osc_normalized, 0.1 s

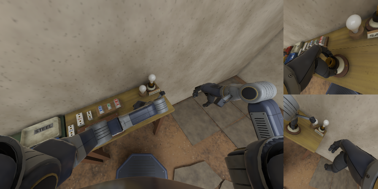R 409 -310 243, 0 0 -100, 91 42 0, 50, tips 15 14 124, 24 79 125, 6 79 126, -10 40 66, -21 39 60. L 435 1 58, 0 1 -100, -53 -85 -1, 45, tips 16 -15 124, 24 -74 126, 7 -75 125, -10 -43 56, -22 -42 51. Base. Head 0 55. Camera 105 -2 737, 56 0 -83, 0 -100 0

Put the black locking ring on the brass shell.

[0.000, 0.000, 0.000, 0.000, 0.000, 0.000, -0.04, 0.000, 0.000, 0.000, 0.000, 0.000, 0.000, 0.000, 0.000, 0.000, 0.000, 0.000, 0.000, 0.000, 0.000, 0.000, 0.000, 0.000, -0.012, 0.000, 0.000, 0.000, 0.37, 0.000, 0.000, 0.000, 0.000, 0.000, 0.000, 0.000, 0.000, 0.000, 0.000, 0.000, 0.000, 0.000, 0.000, 0.000, 0.000, 0.000, 0.000, 0.000, 0.000]
